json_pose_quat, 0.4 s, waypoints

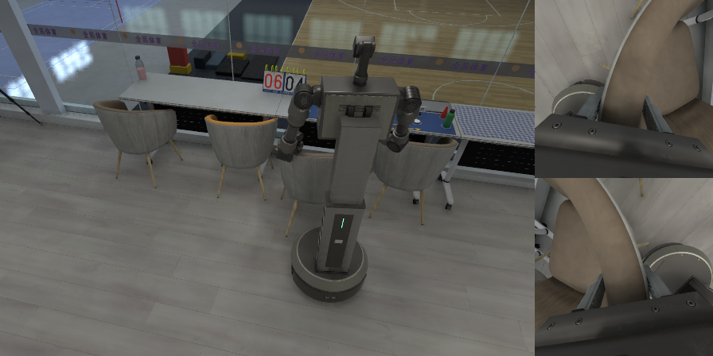R 418 -94 777, 17 2 -99, -73 -67 -14, 63. L 407 275 776, 16 -1 -99, 77 -63 13, 63. Base. Camera -1485 343 2269, 74 5 -67, 6 -100 0
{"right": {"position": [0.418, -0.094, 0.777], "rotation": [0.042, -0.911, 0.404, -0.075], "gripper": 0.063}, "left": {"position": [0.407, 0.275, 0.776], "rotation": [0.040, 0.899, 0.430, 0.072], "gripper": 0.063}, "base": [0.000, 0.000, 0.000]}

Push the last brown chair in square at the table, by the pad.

{"right": {"position": [0.415, -0.095, 0.781], "gripper": 0.030}, "left": {"position": [0.405, 0.275, 0.786], "rotation": [0.040, 0.900, 0.427, 0.075], "gripper": 0.030}, "base": [0.048, -0.003, -0.132]}
